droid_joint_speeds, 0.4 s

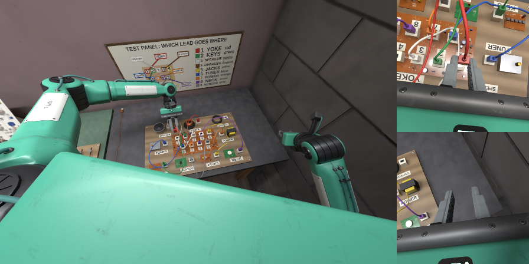R joints 0 35 -7 138 19 -86 -159, 499 -303 239, 70 0 -71, 10 -99 10, 30. L joints 74 43 -101 86 114 -84 -120, 498 225 120, -57 -24 -79, -39 92 0, 17. Torso joints 780. Base. Camera 123 14 736, 52 11 -85, 20 -98 0

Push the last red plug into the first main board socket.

[0.00, 0.00, 0.00, 0.00, 0.00, 0.00, 0.00, 0.73, -0.15, -0.07, 0.00, -0.15, -0.07, 0.07, -0.10, 1.00, 0.000, 0.000, 0.000, 0.000]
